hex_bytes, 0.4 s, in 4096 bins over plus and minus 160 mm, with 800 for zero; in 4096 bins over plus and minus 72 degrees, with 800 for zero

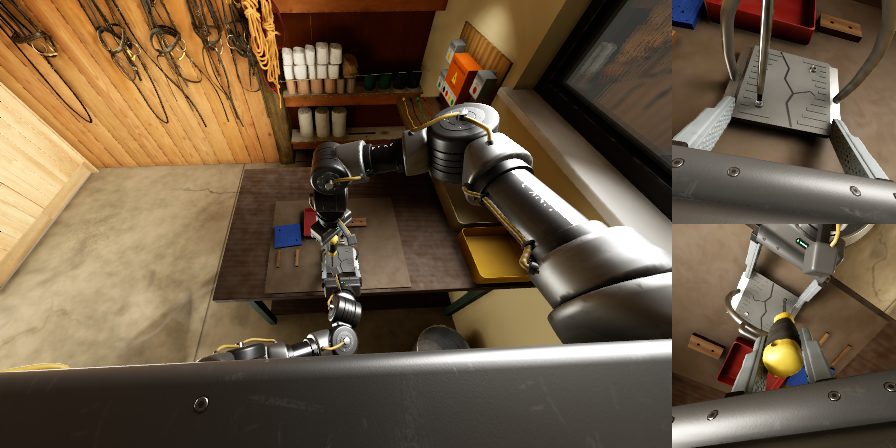R -12 612 354, 0 100 0, -69 0 -72, 32. L 16 786 337, -4 57 82, 100 0 5, 101. Base. Head -2 55. Camera 820, 0 82 57, 100 0 0

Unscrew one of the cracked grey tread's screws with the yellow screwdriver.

8018028348007FFA19FF38008008008008008002B9800800800800800
